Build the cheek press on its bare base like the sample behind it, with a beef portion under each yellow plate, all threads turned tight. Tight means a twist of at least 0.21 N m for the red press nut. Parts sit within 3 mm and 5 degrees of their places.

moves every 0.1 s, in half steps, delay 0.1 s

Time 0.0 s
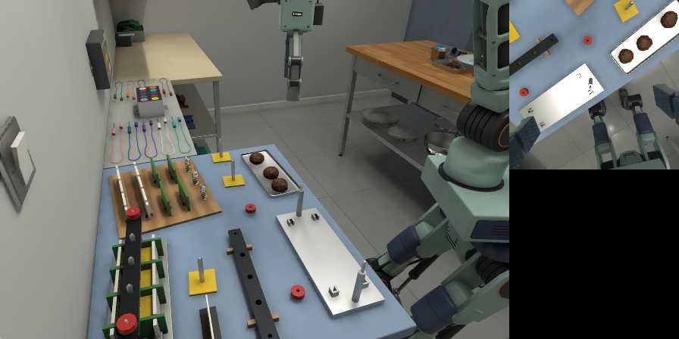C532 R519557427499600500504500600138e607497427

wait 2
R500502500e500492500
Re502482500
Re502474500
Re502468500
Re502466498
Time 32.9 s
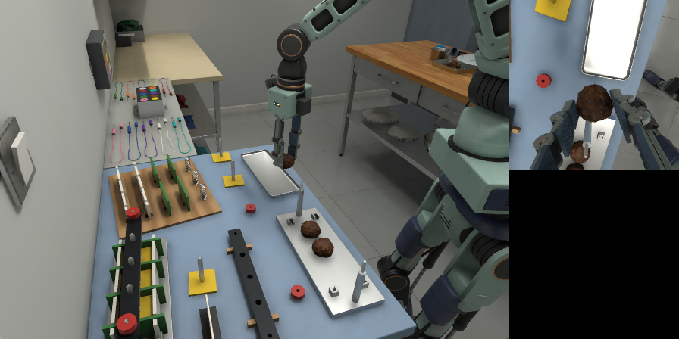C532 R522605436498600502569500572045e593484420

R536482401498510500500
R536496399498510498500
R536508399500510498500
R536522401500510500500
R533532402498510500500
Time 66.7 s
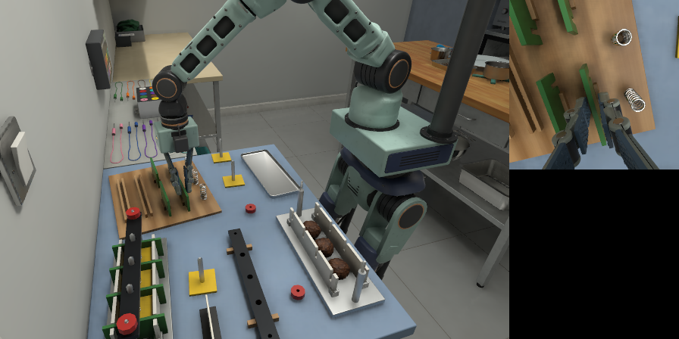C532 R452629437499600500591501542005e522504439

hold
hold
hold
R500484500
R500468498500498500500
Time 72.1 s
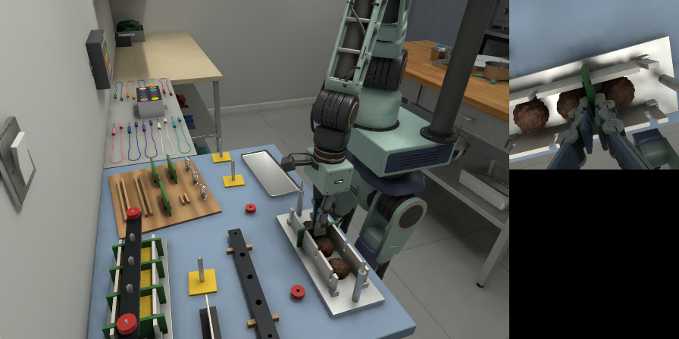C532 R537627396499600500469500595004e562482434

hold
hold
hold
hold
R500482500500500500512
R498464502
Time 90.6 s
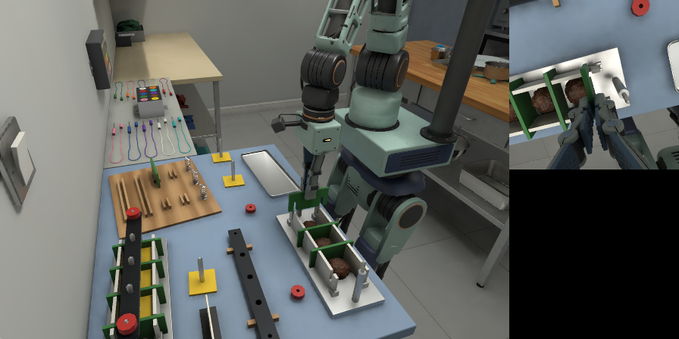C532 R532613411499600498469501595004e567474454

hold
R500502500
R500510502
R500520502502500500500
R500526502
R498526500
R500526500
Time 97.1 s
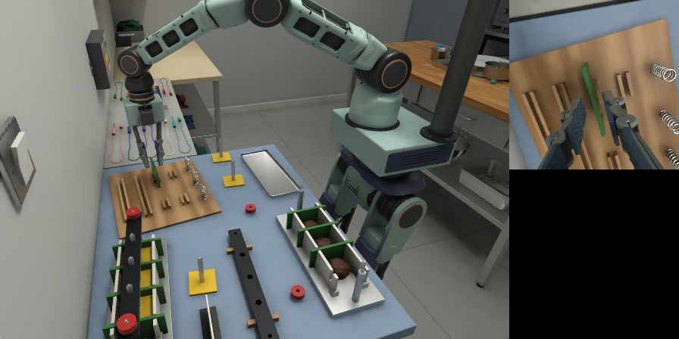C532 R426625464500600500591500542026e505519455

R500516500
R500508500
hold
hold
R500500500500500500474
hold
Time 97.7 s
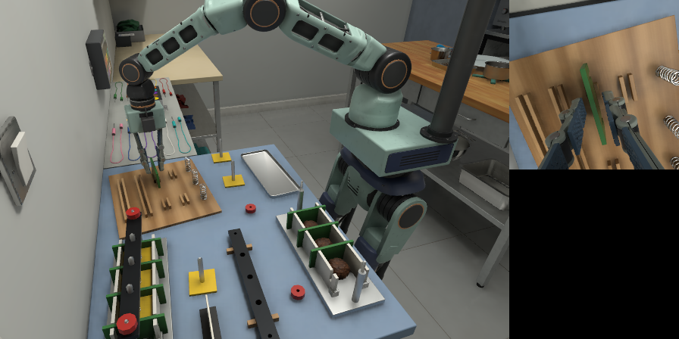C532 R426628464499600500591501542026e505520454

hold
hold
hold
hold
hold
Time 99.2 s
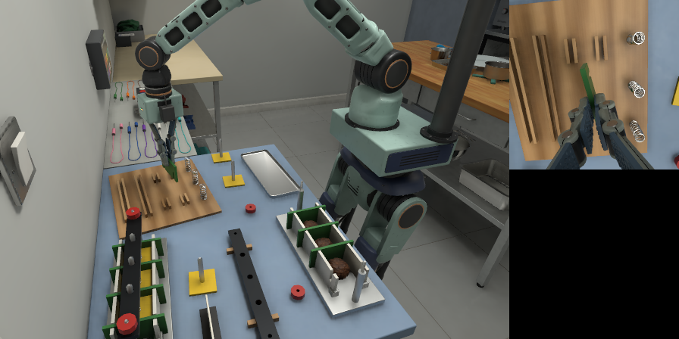C532 R443615450498600501580501559004e518503449

R585488432498472498500
R583490433500472498500
R585490434500470498500
R585492432500470498500
R583494433500472498500
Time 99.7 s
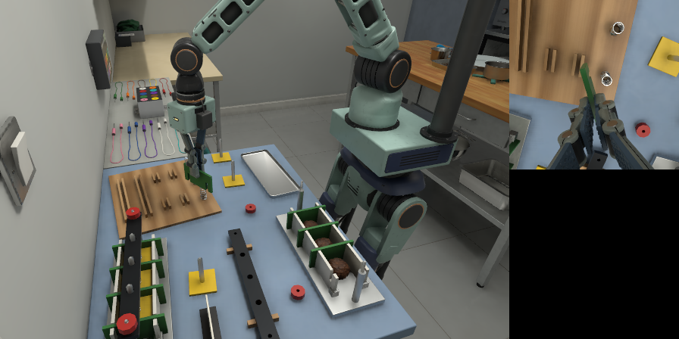C532 R466612432498600500561501579004e534490444

R583494433500472498500
R583494433500470500500
R583494433498470500500
R583494433498472498500
R581494433500472498500
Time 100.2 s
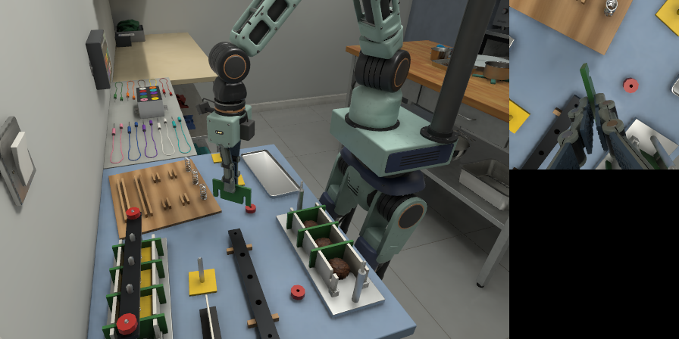C532 R491611412498600500534501594004e550482442

R583494431500472500500
R585494432500472500500
R583494433500472498500
R583494431500470498500
R583496431500470498500
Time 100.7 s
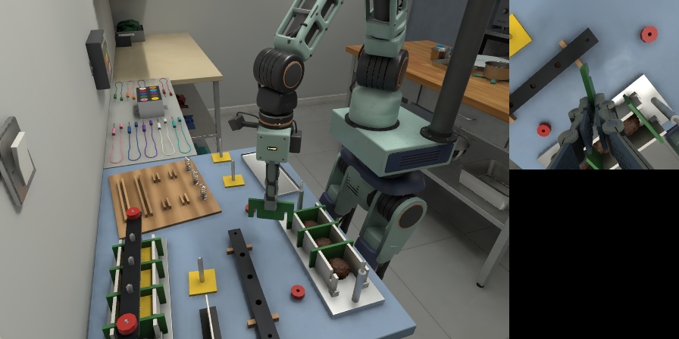C532 R512609395498600500511500599004e559480440

R583494433498472500500
R583494433498472500500
R583494433500472498500
R581496433500472498500
R578498437498472500500
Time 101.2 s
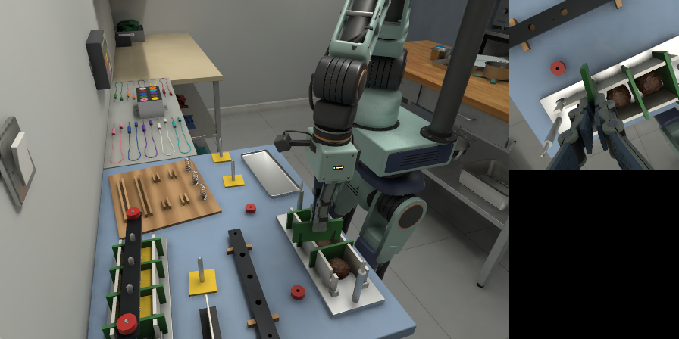C532 R537608374499600500481500598004e567481434

R566502447498476500500e523510476
R543516465498486500500
R519530485500494500500
R503526496
R500514500
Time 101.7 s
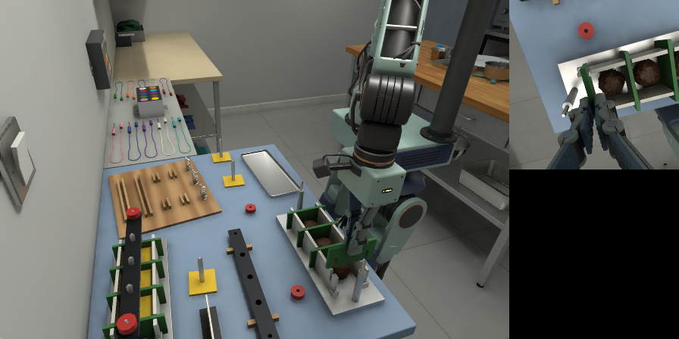C532 R547612366498600499469500595004e570483429

R500506500
hold
hold
hold
R500510500
R502520500
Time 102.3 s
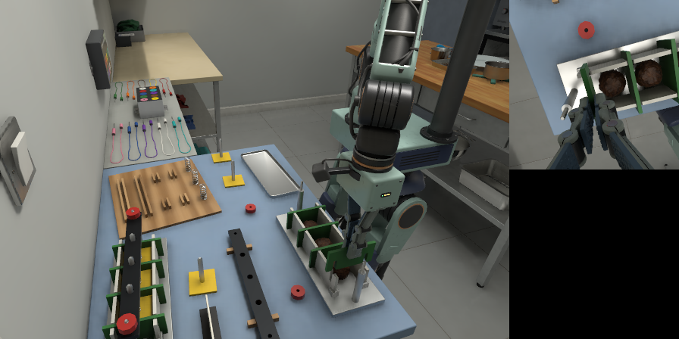C532 R547613366498600499469500595004e570484428

R502526500
R500526500
R500528500
R500528500
R500528500
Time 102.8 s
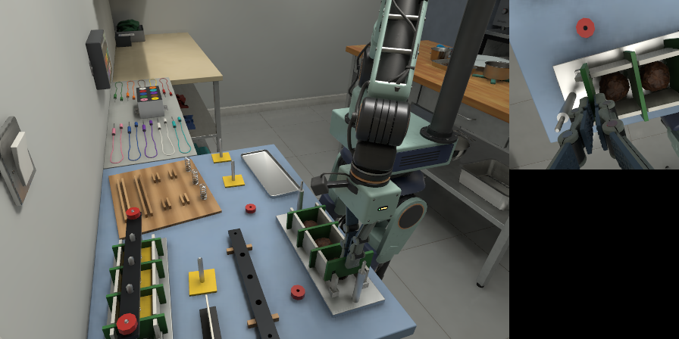C532 R547620366499600499469500595004e569486424

R500526500
R500524500
R500520500
R500512500
R500506500
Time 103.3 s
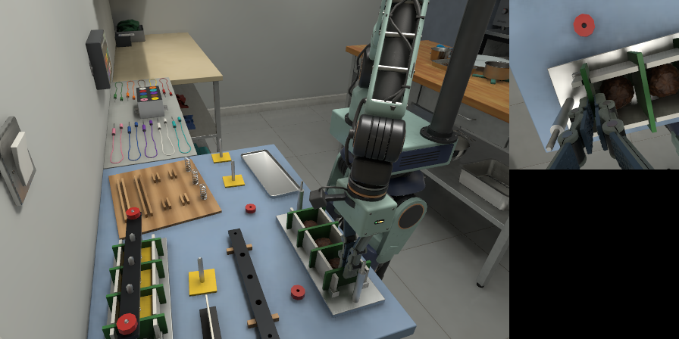C532 R547627366499600499469500595004e568489420

hold
hold
R500502500500500500510
R500502500500500500508
hold
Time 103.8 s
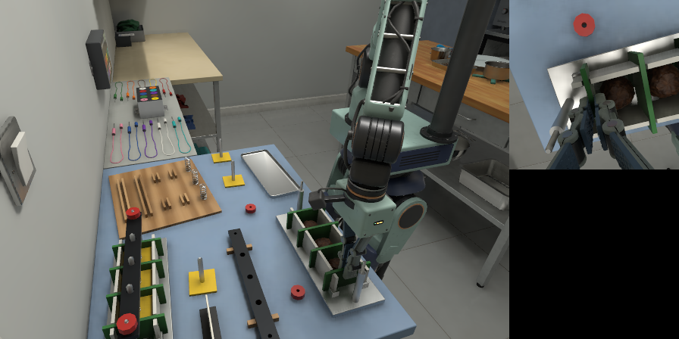C532 R547627366499600499469501595007e567490420

hold
hold
hold
R500478500500500500516
R500454500
R500426500
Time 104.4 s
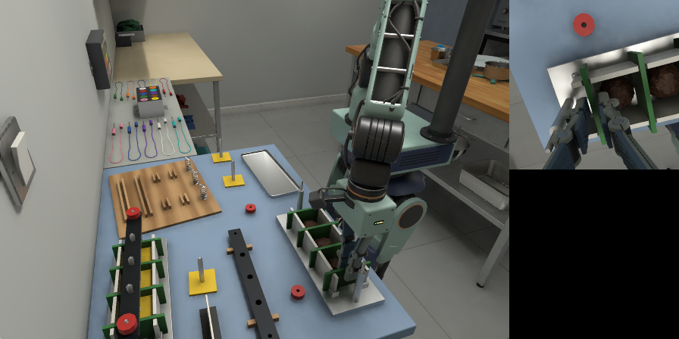C532 R547626366499600499469500595015e567489421

R499412504
R491414515500496500500
R478428533500490500500
R461462560502482498500
R449494580502478498500
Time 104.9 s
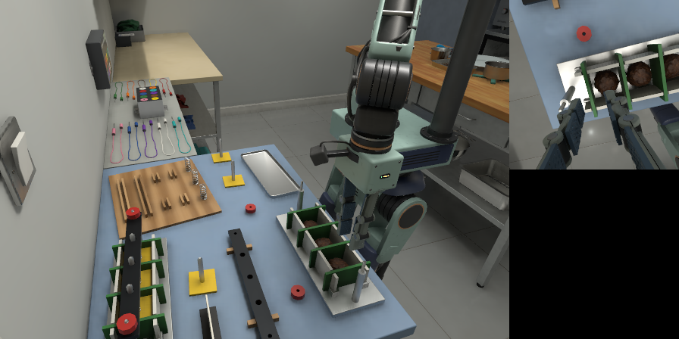C532 R545605370499600498466501594030e570480435

R441510591500476500500
R441510593500474500500
R441508591502474500500
R439510591502474500500
R441512593502474500500
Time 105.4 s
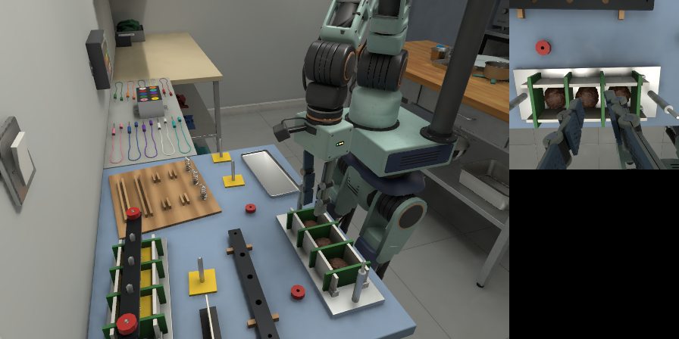C532 R530605393499600498445501584030e567475447

R444510590500476502500
R443510592500474502500
R442508589502474500500
R442508589502474500500
R442510589502474500500
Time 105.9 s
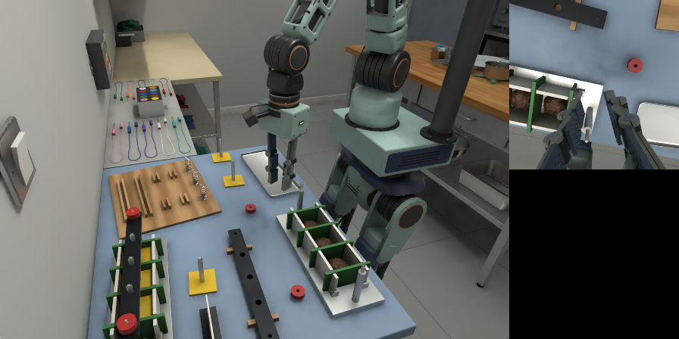C532 R514608419500600498427501568030e562474456

R442510589502476500500
R442510589500476502500
R441510591500474502500
R441510591502474502500
R444510586502476500500
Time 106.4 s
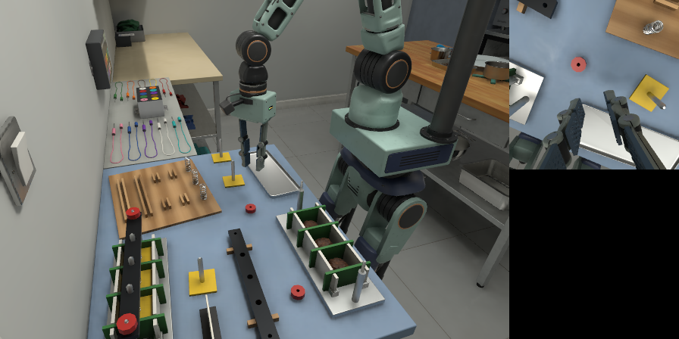C532 R496611446500600498412501547030e552476463

R450508576502478500500
R461506560502482502500
R472504546502486502500e481508507
R483504527e488506500
R490502512500496500500
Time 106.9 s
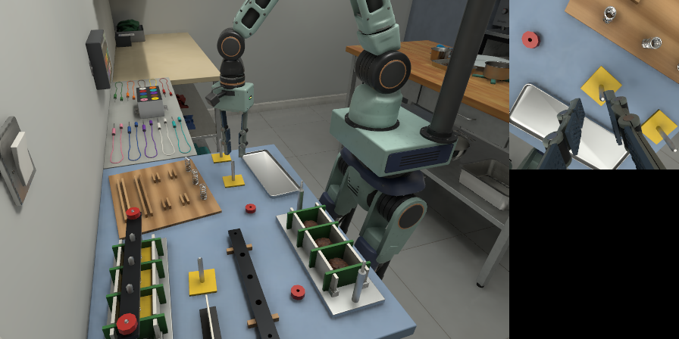C532 R485613463500600498405500532030e545479467

hold
hold
hold
hold
R500518500
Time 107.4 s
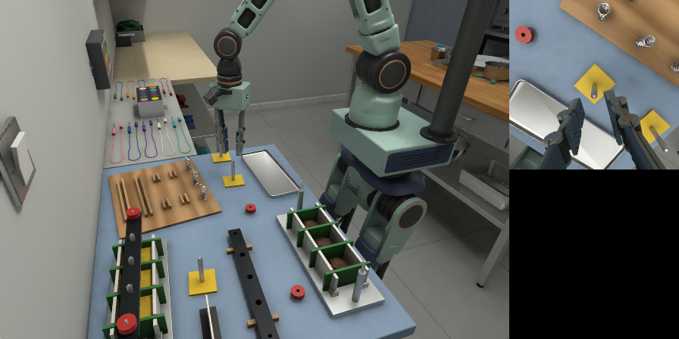C532 R484613464500600498405500530030e544479467

R500538498500498500500
R500554498
R500560498
R500552500
R500542500500498502500
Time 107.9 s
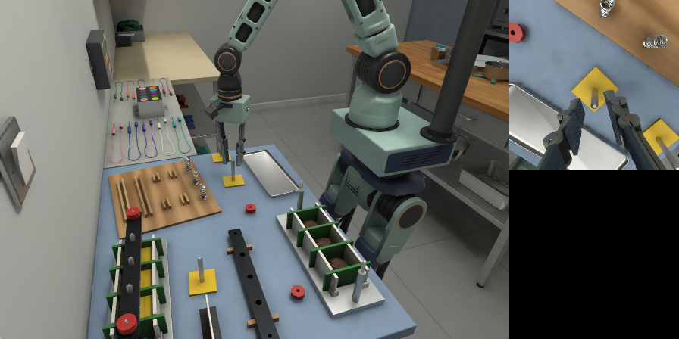C532 R484623464500600498404501529030e537483466

R500526500
R500512500
R498504500
hold
R500500500
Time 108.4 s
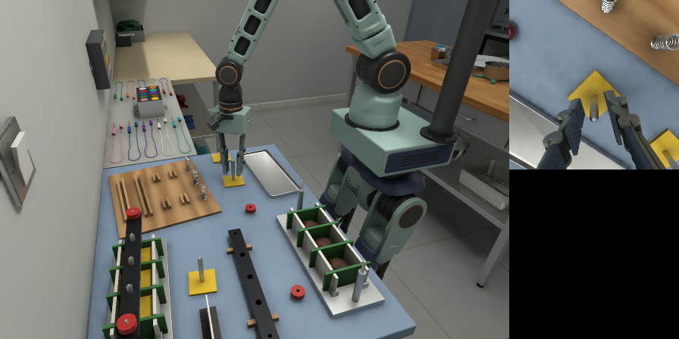C532 R484630464499600498404500528030e532486466

R500498500500500500470
hold
R500500500
hold
hold
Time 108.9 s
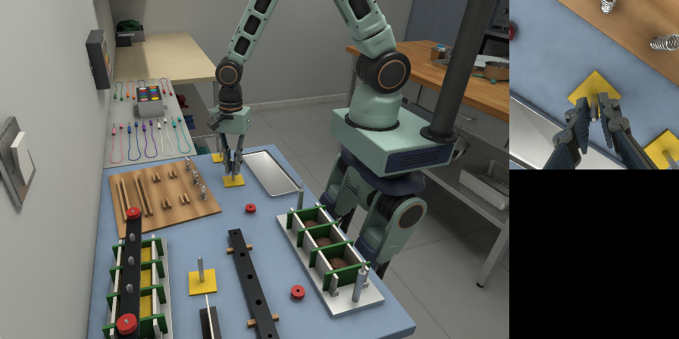C532 R484630464499600498404500528009e532486466

hold
hold
hold
R500482500
R500460500
R503434496
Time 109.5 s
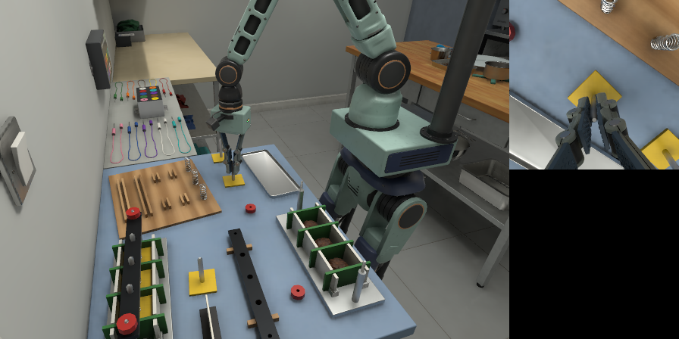C532 R484627464499600498404500528008e535484466

R508422491
R526426468
R547440443500498498500
R559450429
R562458428500496500500
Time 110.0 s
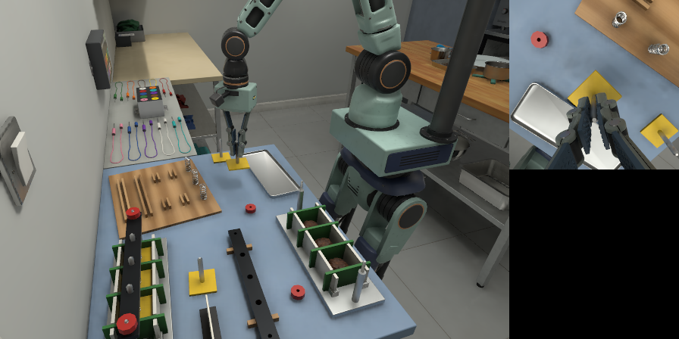C532 R489610457499600498404500528008e550477466

R563462428
R564464426500496498500
R562464426
R562466426498498498500
R564470426498496500500
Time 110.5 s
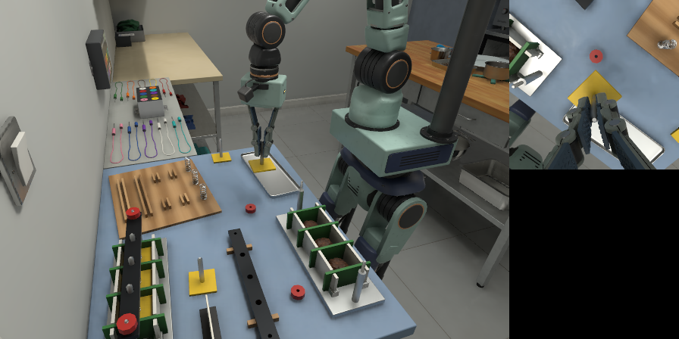C532 R508599435499600499403499525008e569471466

R567476422
R567488420498496498500
R565502422
R562520424498498498500
R557536431498496500500
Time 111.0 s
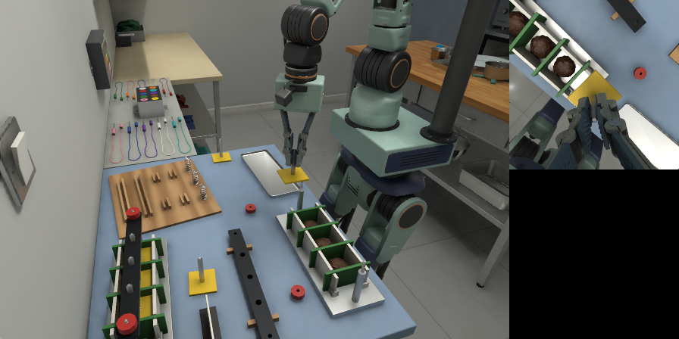C532 R525595416499600498402500522008e574471466

R544552449
R526562468
R513558486
R503544496
R500526500
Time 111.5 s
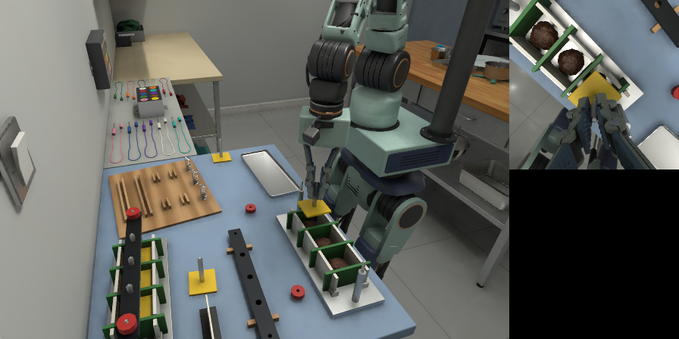C532 R535609404500600498402500520008e566473455

R500514502
hold
R500500500
hold
hold
hold
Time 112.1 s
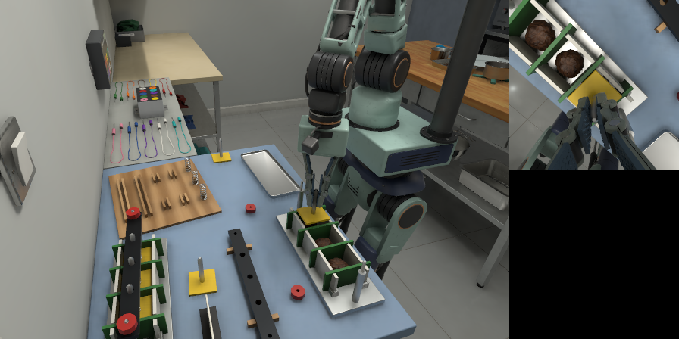C532 R535612404499600498402500520008e564474453

R501500504491500505500
R503500507482500509500
R503498507482500509500
R501500504491498505500
R500504500
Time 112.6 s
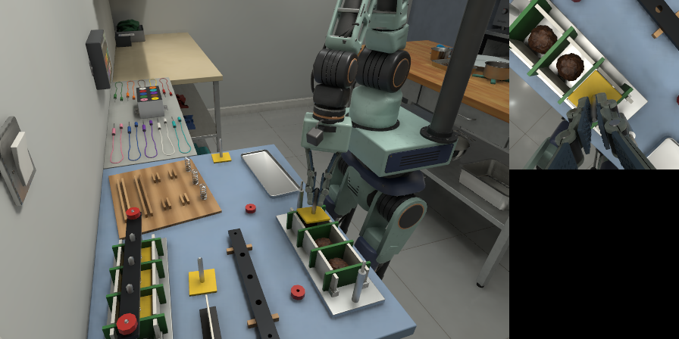C532 R535612405494599487402497520008e568473457

R500506500500500500500
R501506504
R503504507
R501506504
R502508502
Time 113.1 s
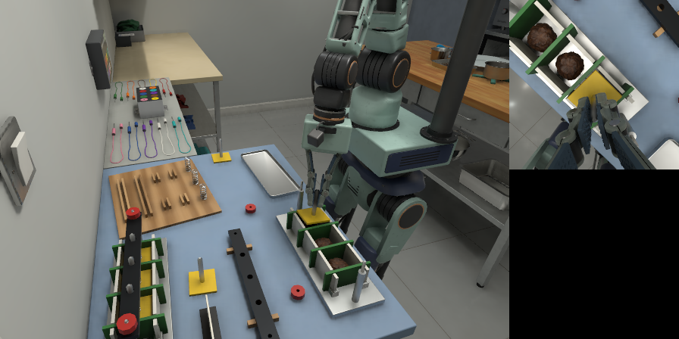C532 R536614405494599487402497520008e567473457

R500510500
R498510498502500498500
R497508495507500497500
R497508493509500495500
R497508493509500495500
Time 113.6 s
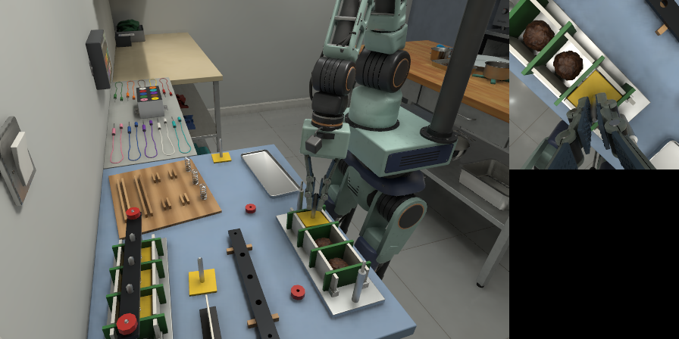C532 R535616405496599490402498520008e565474455

R497508495507500495500
R499510496507500497500
R500510498505500497500
R498510498504500499500
R498506500
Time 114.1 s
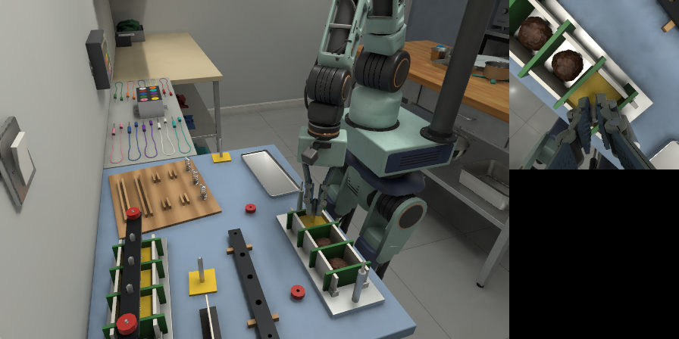C532 R535619404499600496402500520008e561476449

hold
hold
R500502500500500498515
hold
hold
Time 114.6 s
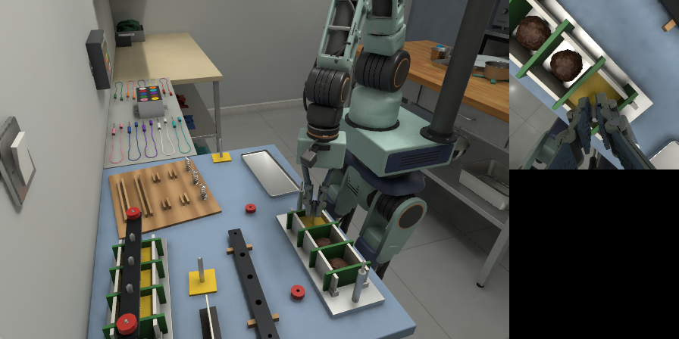C532 R535620404500600497402501520011e560477448

hold
hold
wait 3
R500480500
R500458500500500500506
R500432500
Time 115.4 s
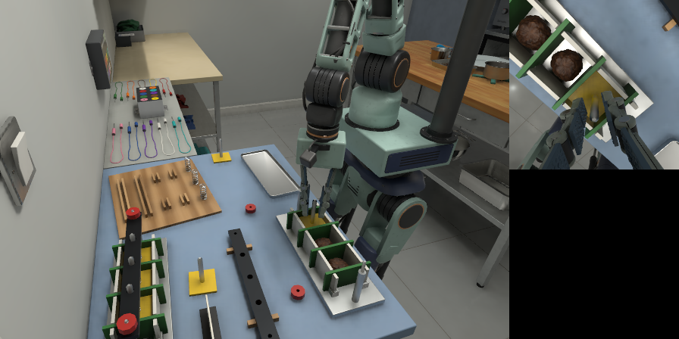C532 R535618404500600497402501520023e560476449

R493422495
R461450477502498500500
R426488460502496500500
R405510451502494498500e442528449
R405514451500494500500e438532446
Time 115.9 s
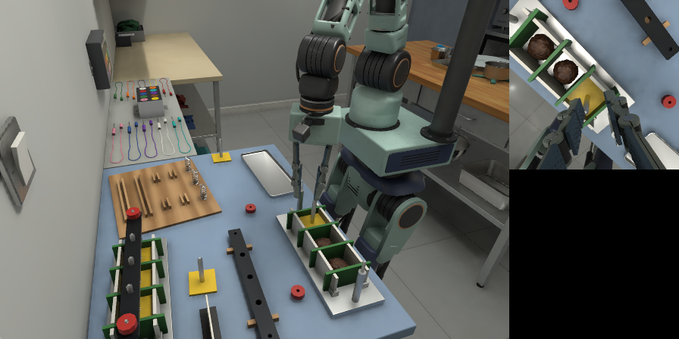C532 R524605398500600498402500518029e559476450

R411514452
R409514451500496502500
R407516451500494502500
R407514449500494502494
R409514449500494502500
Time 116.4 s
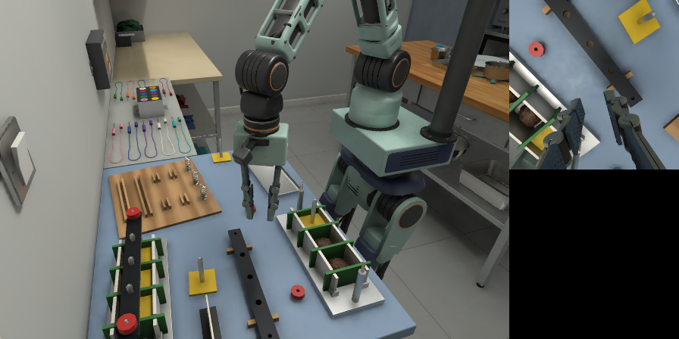C532 R501608386500600498401500513029e546485441

R411514452
R418512457498496502500
R427510463498496502506
R444508470500496502500
R459506477
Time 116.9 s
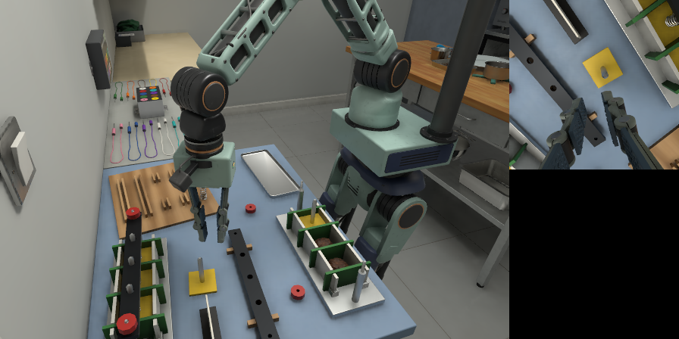C532 R477612373500600499400500509027e529503430

R476504486
R489502494
hold
R500500500
hold
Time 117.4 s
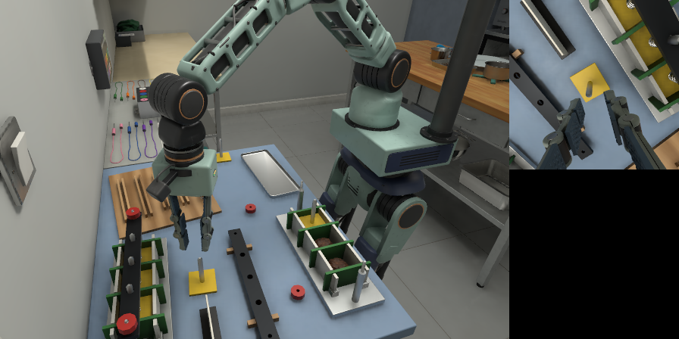C532 R472613370500600499400500508029e527506429

hold
R503518496
R507536493
R509554494500498500500
R507558495
R505554497
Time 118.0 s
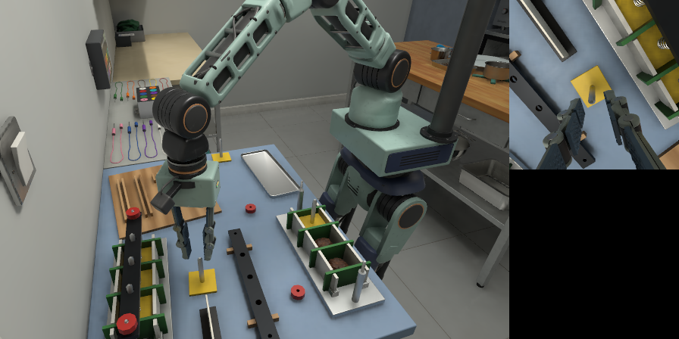C532 R473620369500600499400500507029e526508427

R500540498
R500526500
R500514500
hold
hold
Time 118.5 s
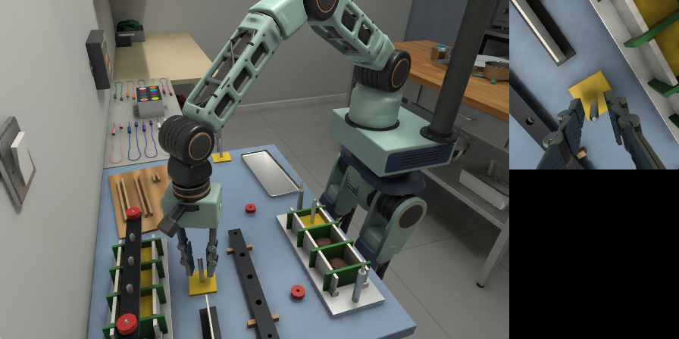C532 R474630369499600499400500507029e524513425

R500500500500500500470
hold
hold
hold
hold
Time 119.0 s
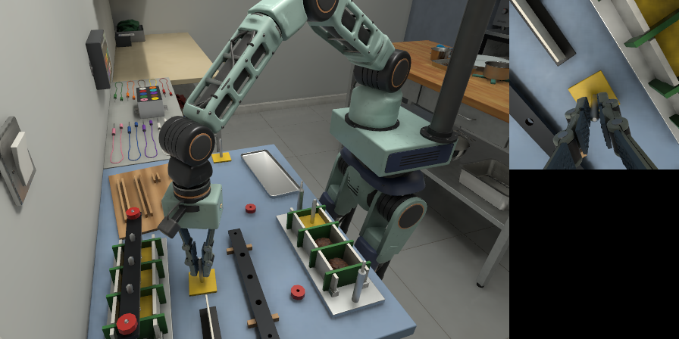C532 R474630369499600499400500507009e524513425

hold
hold
hold
R500480500
R502460500500502500500
R511448504500508500500
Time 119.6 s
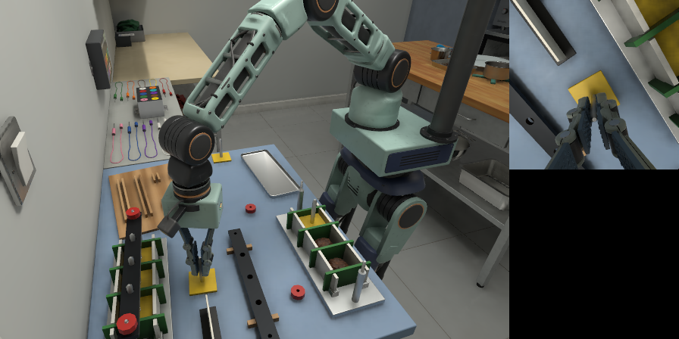C532 R474628369499600499400500507008e525512425

R525448506500516500500
R540460513500524500500
R552478517500532498500
R558486518500536498500
R558488518502538500500
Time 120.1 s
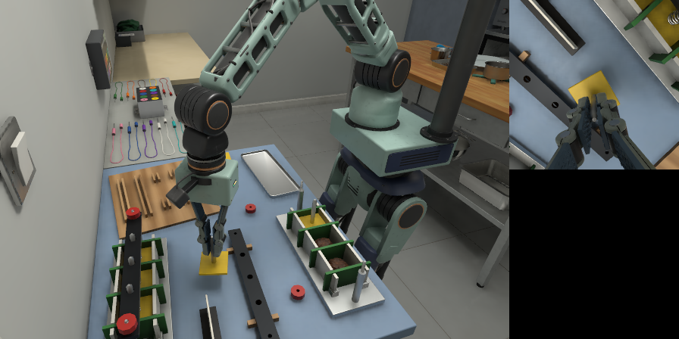C532 R482617371499600498403500525008e532501428

R558486518502538500500
R558488516500536498500
R558488518500536498500
R558488518500536500500
R560488519500536500500
